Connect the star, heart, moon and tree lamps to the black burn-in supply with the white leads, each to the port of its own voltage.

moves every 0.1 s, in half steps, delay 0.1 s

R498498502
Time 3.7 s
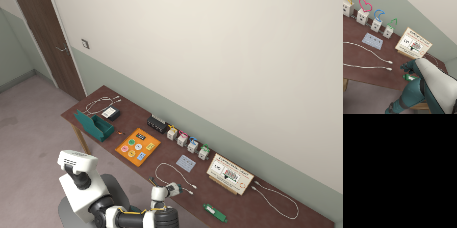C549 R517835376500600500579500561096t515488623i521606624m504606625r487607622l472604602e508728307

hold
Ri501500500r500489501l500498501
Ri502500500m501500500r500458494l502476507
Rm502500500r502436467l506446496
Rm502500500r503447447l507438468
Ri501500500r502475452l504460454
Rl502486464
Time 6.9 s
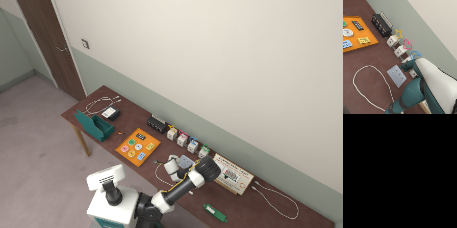C549 R517835423500600500521500598096t515488623i524605624m506606625r490540566l478539560e554727366

hold
hold
hold
hold
R500498500
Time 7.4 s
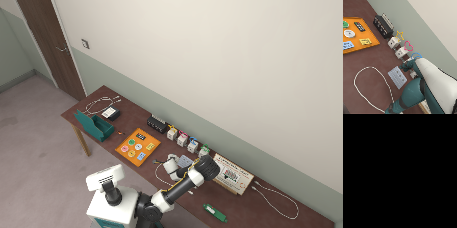C549 R516835424500600500520500598096t515488623i524605624m506606625r490540566l478539560e555727366

hold
R498496502
R500494502502500500500
R504492504504500500500
R508492505506500499500
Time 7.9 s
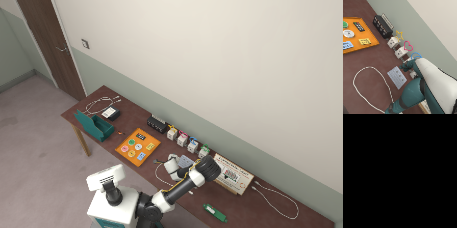C549 R517835424499600501520500598096t515488623i524605624m506606625r490540566l478539560e556728365

R511490507508500499500
R513490507508500501500
R517488508508500501500
R519486508510502499500
R521486508512502499500
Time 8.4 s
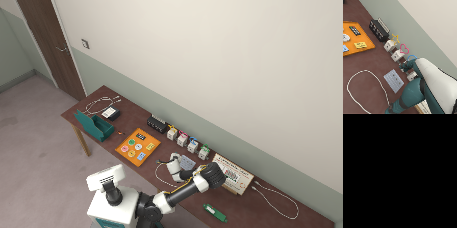C549 R521833426499600507520493598096t515488623i524605624m506606625r490540566l478539560e563733358

R525488509512502497500
R529488509512504497500
R531488507512504497500
R534488506514504497500
R536490504514506497500
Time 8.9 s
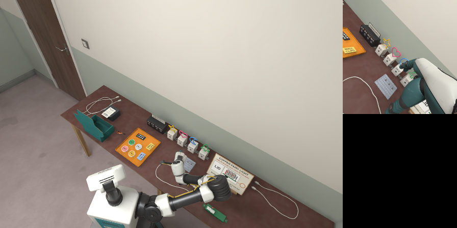C549 R529830429501598519522482596096t515488623i524605624m506606625r490540566l478539560e571744347

R538492502513508495500
R538494498513508495500
R539496496513510495500
R541498494513510495500
R541502492511512493500
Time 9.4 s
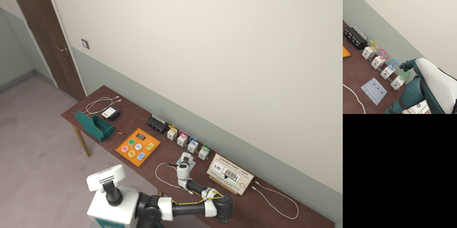C549 R541828429506595531528469591096t515488623i524605624m506606625r490540566l478539560e576762332

R541506488511512493500
R540510486509514495500
R538514484507514495500
R534516483507514495500
R530520481505516494500
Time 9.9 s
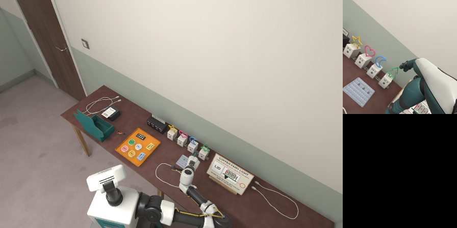C549 R553830426515591538537459584096t515488623i524605624m506606625r490540566l478539560e574785316

R526524479502516496500e462584462
R522526478500514496500e452596461
R518528480500514496500e449588469
R516530480500516498500e448576475
R512532479498516500500
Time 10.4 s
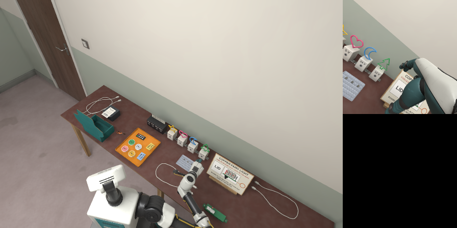C549 R561837419524590537546456577096t515488623i524605624m506606625r490540566l478539560e563808306

R506532479496514500500
R502534480494512499500
R498532482494512499500
R496532481494512501500
R494530483496510502500
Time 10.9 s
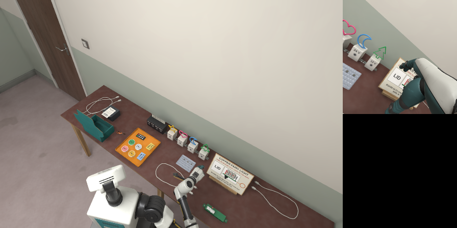C549 R564847413528591531556458572096t515488623i524605624m506606625r490540566l478539560e547827302

R492526485496508502500
R491526487494508501500
R491524489494506501500
R489520491494506501500
R489516493496504504500
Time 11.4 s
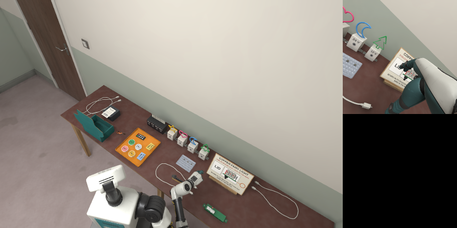C549 R563855408529593524563463569096t515488623i524605624m506606625r490540566l478539560e533837301

R490514495496504504500
R492512495
R492506497498502500500
R494504499498502500500
R496500502
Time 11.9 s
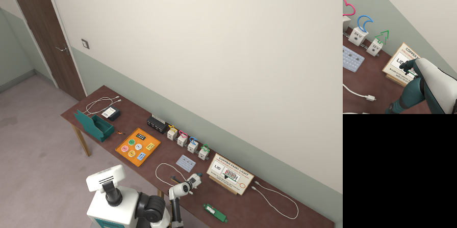C549 R561859405528594520565466568096t515488623i524605624m506606625r490540566l478539560e526841301

hold
hold
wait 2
R495496506
hold
R496496504
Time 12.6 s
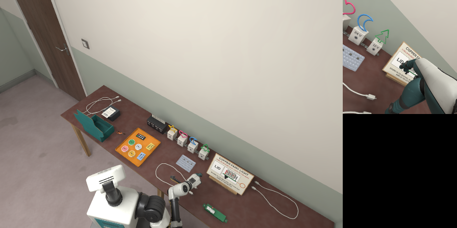C549 R560859405528594519566467568096t515488623i524605624m506606625r490540566l478539560e525842302

hold
hold
R506516501498494502500t500503501i500496501m500496500
R516536498496486502500t500512501i500485501m500488500
R527556493495478506500m500488500
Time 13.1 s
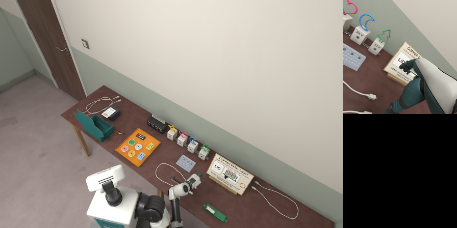C549 R561861406527594519564468570096t515489623i524603625m506604625r490540566l478539560e527841301

R533568493495472512500t500513500i500489500m500488500
R531568495495478512500t500511500i500489500m500488500
R522562500497486510500t500513500i500488500m500488500
R511554507t500514500i500489500m500488500
R505544509t500512500i500488500m500488500
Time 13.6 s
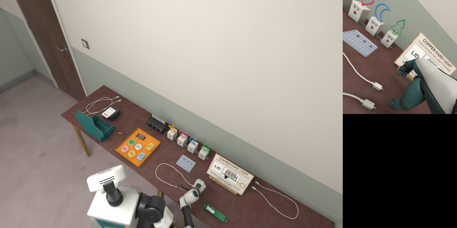C549 R569880404515597519552476582058t515509624i524581626m506584625r490540566l478539560e543826295

R501526506t500510500i500488500m500488500
Rt500509500i500494500m500488500
Rt500508500i500495500m500495500
Rt500503500m500496500
Rt500503500
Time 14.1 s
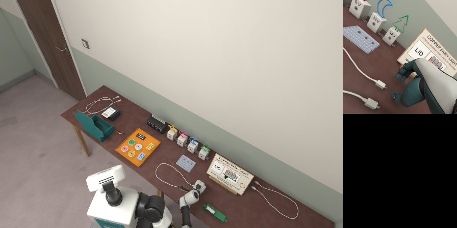C549 R569885405515597519552475582031t515523624i524570626m506569625r490540566l478539560e538832297

R498498504t500505499i500496499m500495499r500500499l500500499
R495504510495500506500t500501500i500499500m500499500
R494512517489500513500
R491522527484500522500t500499500l501500500
R487528531481500526500r500500501
